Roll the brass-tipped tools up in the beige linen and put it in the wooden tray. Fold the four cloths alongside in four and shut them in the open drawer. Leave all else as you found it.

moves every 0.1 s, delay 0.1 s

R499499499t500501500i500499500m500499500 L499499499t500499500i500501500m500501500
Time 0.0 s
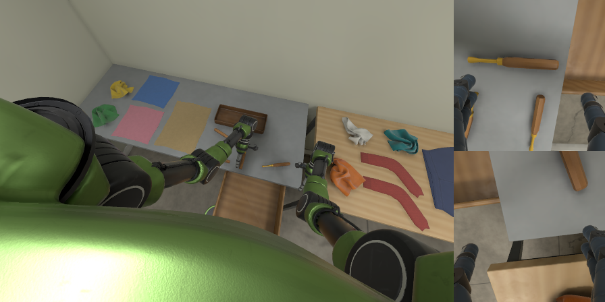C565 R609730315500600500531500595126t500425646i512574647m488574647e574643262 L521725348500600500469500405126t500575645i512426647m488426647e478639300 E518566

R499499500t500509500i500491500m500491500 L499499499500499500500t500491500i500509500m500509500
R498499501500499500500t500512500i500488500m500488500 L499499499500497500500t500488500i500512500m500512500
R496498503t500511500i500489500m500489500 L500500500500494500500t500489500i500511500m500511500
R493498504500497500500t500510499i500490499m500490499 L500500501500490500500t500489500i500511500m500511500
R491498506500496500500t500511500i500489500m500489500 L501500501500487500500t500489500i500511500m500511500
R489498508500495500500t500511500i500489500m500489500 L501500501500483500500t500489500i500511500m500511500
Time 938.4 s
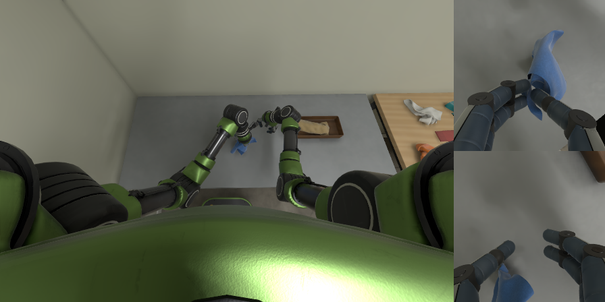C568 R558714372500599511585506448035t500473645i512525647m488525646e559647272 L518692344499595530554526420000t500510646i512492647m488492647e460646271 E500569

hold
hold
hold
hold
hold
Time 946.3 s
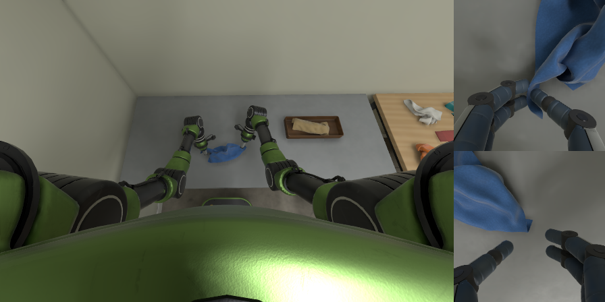C568 R529725354504600506550493586040t500471645i512528647m488528647e550643283 L466734346500600509535509407000t500510646i512492647m488492647e449645278 E500569

R488511492499477501500
R489512494499477501500
R491514495499478500500
R493518496499481500500
R495522497499485500500
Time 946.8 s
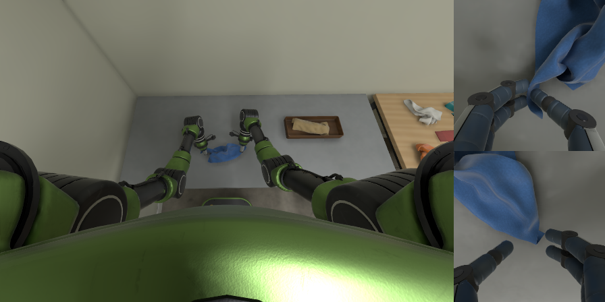C568 R524732351501600505517495598040t500471645i512528647m488528647e546640288 L466734346500600509535509407000t500510646i512492647m488492647e449645278 E500569

R497524498500490500500
R498522499
R499517499
R500512499
hold
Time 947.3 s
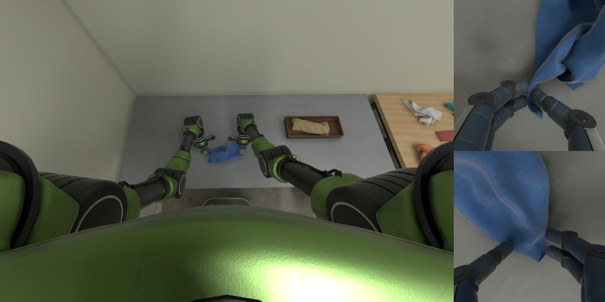C568 R523740351500600505508495600040t500471645i512528647m488528647e543637294 L466734346500600509535509407000t500510646i512492647m488492647e449645277 E500569

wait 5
R501499499
hold
hold
hold
R501501499
hold
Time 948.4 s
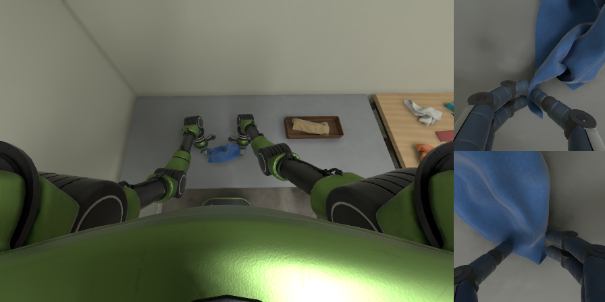C568 R524741351500600505508495600040t500471645i512528647m488528647e543636296 L466734346500600509535509407000t500510646i512492647m488492647e449645277 E500569

R500502499
hold
R500502498
hold
hold
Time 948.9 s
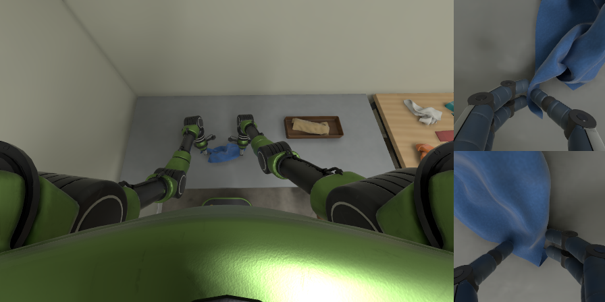C568 R524742351500600505508495600039t500471645i512528647m488528647e543635298 L466734346500600509535509407000t500510646i512492647m488492647e449645277 E500569

hold
Rt500503500i500496500m500496500
Rt500504500i500495500m500495500
R500501499t500504500i500495500
Rt500504500i500495500m500495500
Rt500504500i500495500m500495500
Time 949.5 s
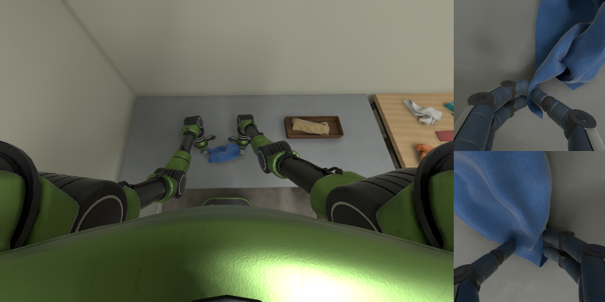C568 R524742351500600505508495600031t500475645i512523647m488524647e542634298 L466734346500600509535509407000t500510646i512492647m488492647e449645278 E500569

Rt500504500i500495500m500495500
Rt500504501i500495500m500495500
Rt500503501i500495500m500495500
R501501499t500504501i500495500m500495500
R501501499t500504500i500495500m500495500
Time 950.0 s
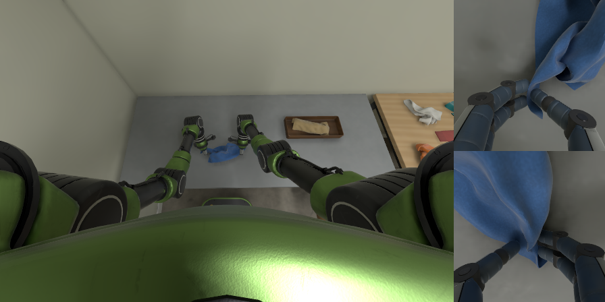C568 R524742351500600505508495600020t500480645i512517647m488517647e542634299 L466734346500600509535509407000t500510646i512492647m488492647e449645278 E500569

Rt500505500i500495500m500495500
Rt500505500i500495500m500495500
Ri500495500m500495500
Rt500504501i500494500m500494500
Rt500504501i500494500m500494500
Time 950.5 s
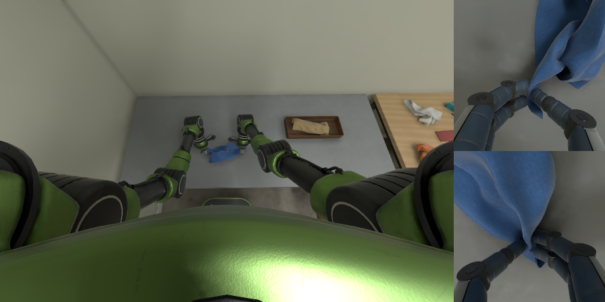C568 R524742351500600505508495600007t500487645i512510647m488511647e542634299 L466734346500600509535509407000t500510646i512492647m488492647e449645278 E500569

Rt500505500i500494499m500493499
Rt500500499i500493500m500492499
Rt500499499i500493499m500492499
Rt500503499i500497498m500497498
Rt500508498i500497497m500496497
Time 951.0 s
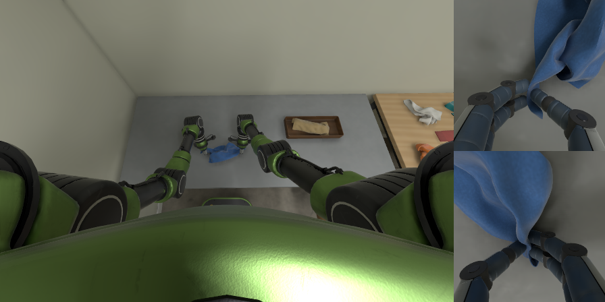C568 R524742352500600505508495600001t500486646i512504648m488505648e542634299 L466734346500600509535509407000t500510646i512492647m488492647e449645278 E500569

Rt500511496i500495496m500494496
R501500498t500511496i500493496m500492496
Ri500492497
Rm500492497
R500501498
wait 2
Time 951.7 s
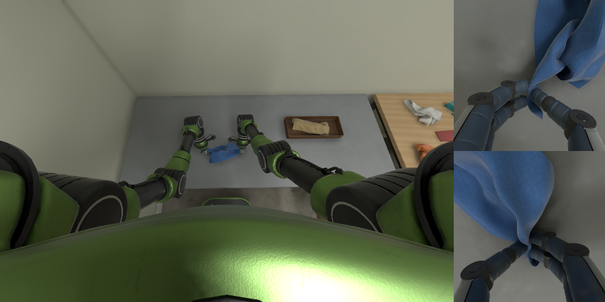C568 R524742351500600505508495600000t500489645i512506647m488507647e543635298 L466734346500600509535509407000t500510646i512492647m488492647e449645278 E500569

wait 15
R501500498
hold
hold
hold
hold
R501500498
R502499498 L500499499
R503497497 L500498499500501500500
R504495496 L499497498
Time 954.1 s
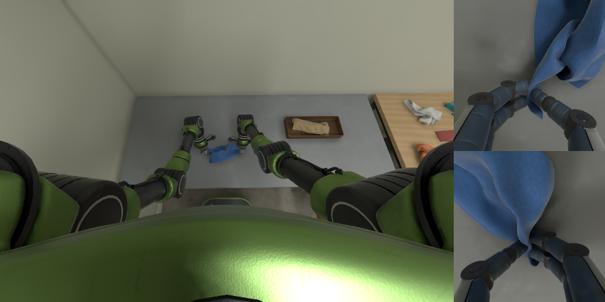C568 R524742351500600505508495600000t500490645i512506647m488507647e543635298 L466734346500600509535509407000t500510646i512492647m488492647e449645278 E500569

R505494496
R505494496 L499497498500501500500
R504494496501501500500 L499497498
R504493496 L499497498500501500500
R504493497 L499498498500501500500
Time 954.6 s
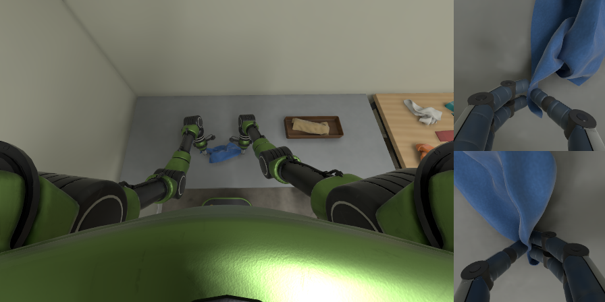C568 R526740350500600505508495600000t500490645i512506647m488507647e544638293 L466733346500600509534508406000t500510646i512492647m488492647e449646277 E500569

R505494496 L499498498
R504494497 L499497498500501501500
R505494496500501501500 L499497498500502501500
R504493497 L500497498
R505493497501501500500 L500497498
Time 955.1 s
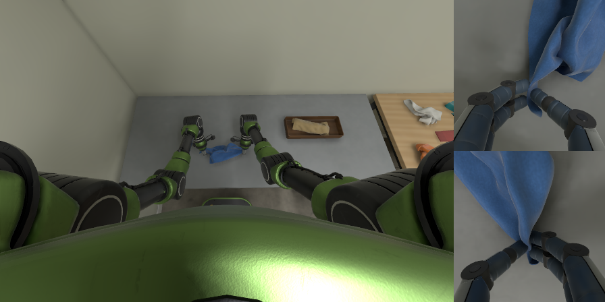C568 R527738349500600506509494599000t500490645i512506647m488507647e547641288 L465732345500600509532508406000t500510646i512492647m488492647e449646276 E500569

R505494497 L500497498500501500500
R505494496 L499498498
R504494497501501500500 L499498497500501500500
R504494496 L499498498500501500500
R504494496 L499497498
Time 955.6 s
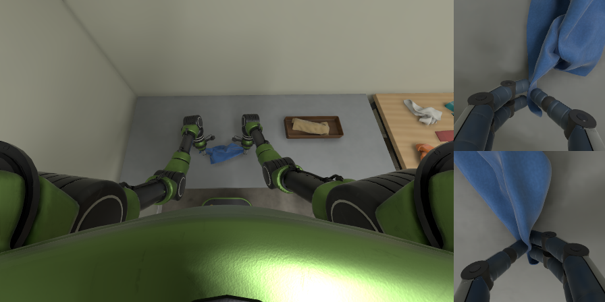C568 R529735348500600507510493599000t500490645i512506647m488507647e548642285 L465731345500600509531508405000t500510646i512492647m488492647e449646276 E500569

R504493497 L499497498500501500500
R504493497 L499497498500501500500
R505494496500501500500 L499497498500502500500
R505494496 L499497498
R505494497501501500500 L499497498
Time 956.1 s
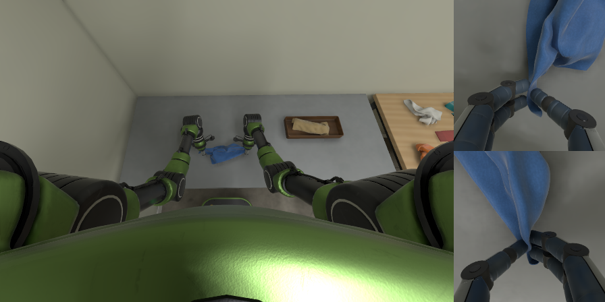C568 R531733347500600507511493599000t500490645i512506647m488507647e549644281 L464730345500600509529508405000t500510646i512492647m488492647e449646275 E500569

R504493497 L499497498500501500500
R504494497
R504494497 L499497498500501500500
R504494497501501501500
R504494497 L499497498500501500500
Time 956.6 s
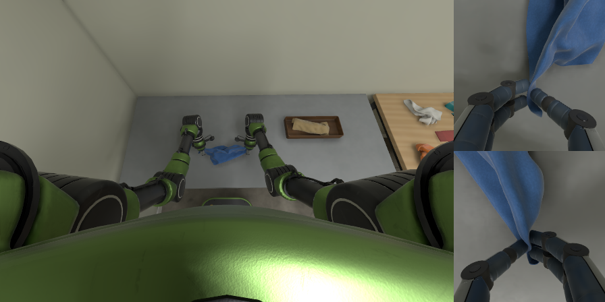C568 R533731346500600508512492599000t500490645i512506647m488507647e550645279 L464729344500600509528508404000t500510646i512492647m488492647e448646274 E500569

R503496497
R502497498
hold
hold
hold
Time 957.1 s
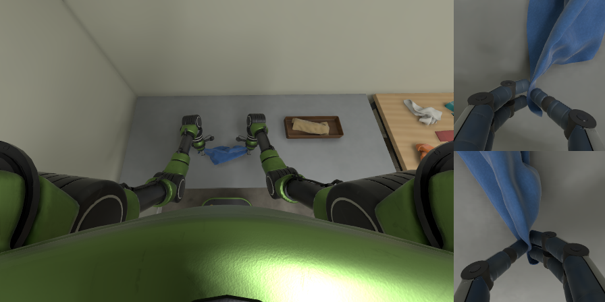C568 R534729346499600509513492599000t500490645i512506647m488507647e551645277 L464729344500600509527508404000t500510646i512492647m488492647e448646274 E500569

hold
hold
L501499499
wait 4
R500499499
R501498499 L499498499501500500500
R502496498501501500500 L499496499
R502494498502501500500 L498494499502500501500
R502492498503501500500 L498493499503500501500
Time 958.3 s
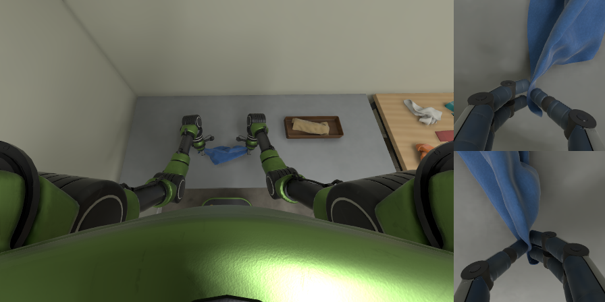C568 R534729346499600509513491599000t500490645i512506647m488507647e551645276 L464728344500600509527509404000t500510646i512492647m488492647e448647273 E500569

R502492498503501500500 L498493498
R503492498503502500500 L498493498503500500500
R503492498503502500500 L498492499503500500500
R503492498503502500500 L498492499503501500500
R503493498503501500500 L498493499503501500500
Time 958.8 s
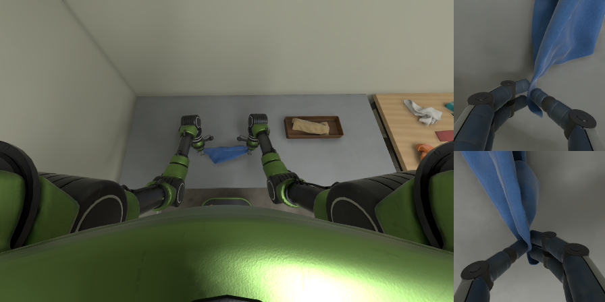C568 R535725345500599513515487598000t500490645i512506647m488507647e552647272 L463725344500599513527513405000t500510646i512492647m488492647e448648270 E500569

R503493497503501500500 L498493499503500500500
R503493498503501500500 L497493498503500500500
R502492498503502500500 L497492498503500500500
R502493498 L497493498503500500500
R502492498503501500500 L498493499503500500500
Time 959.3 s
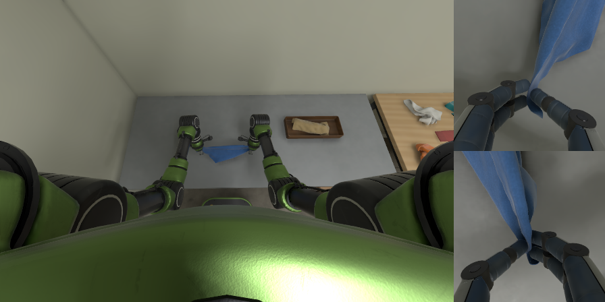C568 R536723345500598517517483597000t500490645i512506647m488507647e552648268 L462722344500598518526517405000t500510646i512492647m488492647e447648266 E500569

R503493498503501500500 L498493499503500500500
R503492498503502500500 L498492499503500501500
R503493498503502500500 L497493499503500501500
R502494499 L498494499
R501496499 L498496499
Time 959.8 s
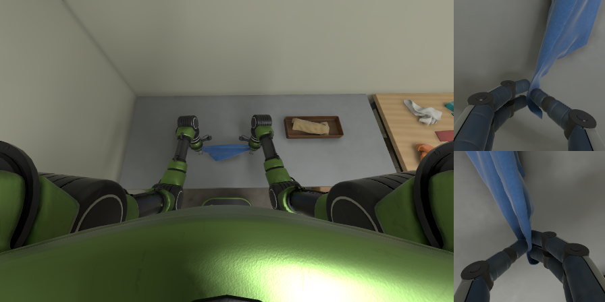C568 R537720344500598521519479596000t500490645i512506647m488507647e553649265 L461720344499598522526521406000t500510646i512492647m488492647e447649263 E500569

R501497499501500500500 L499497499501500500500
hold
hold
hold
R500497499501500500500 L500497499501500500500
R500495500502500500500 L500495500502500500500
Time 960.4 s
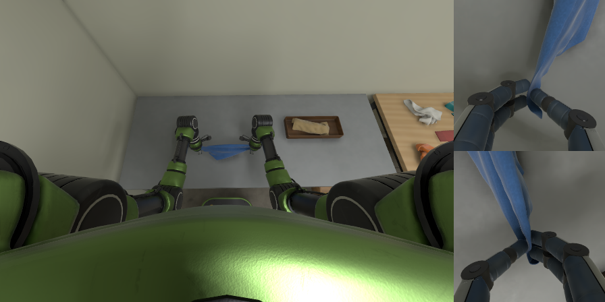C568 R537719345500597522520478596000t500490645i512506647m488507647e553649264 L461719344499597523526522406000t500510646i512492647m488492647e447649263 E500569

R499490500504500500500 L501490500504500500500
R499485501506500500500 L501485501506500500500
R499480501508500501500 L501480501508500500500
R499477502510500501500 L501476501509500500500
R499475502510500501500 L502475502510500500500
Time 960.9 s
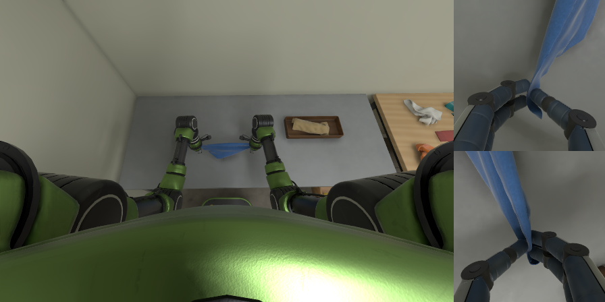C568 R537714345500596528520472594000t500490645i512506647m488507647e554649261 L461715345499596528526528408000t500510646i512492647m488492647e446649259 E500569

R499474502510500500500 L502475502510500499500
R499474502510500500500 L502474503510500499500
R499475503510500500500 L501474502510500500500
R499475503510500500500 L501474503510500500500
R499475503510500500500 L501475502510500500500
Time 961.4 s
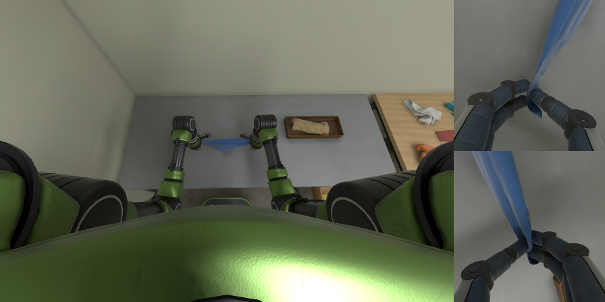C568 R537703347499590543520458589000t500490645i512506647m488507647e555650253 L462703347500590543527542413000t500510646i512492647m488492647e445650252 E500569

R499474502510500500500 L501475502510500500500
R499475502510500501500 L501475502510500500500
R499476502509500501500 L501477502509500500500
R499479502508500500500 L501479502508500500500
R500484501506500500500 L501484502506500500500
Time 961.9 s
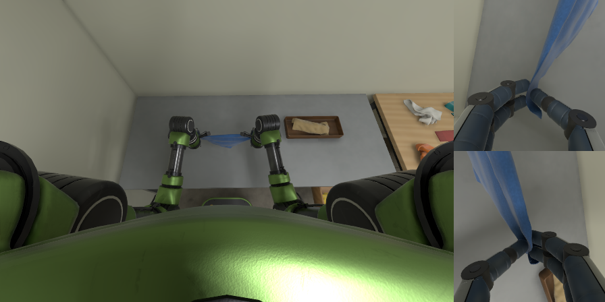C568 R536693349499584555520446582000t500490645i512506647m488507647e556650249 L462693348500583555527553420000t500510646i512492647m488492647e445650247 E500569

R500489501504500500500 L501489501
L501494500502500500500
hold
L500499499
hold
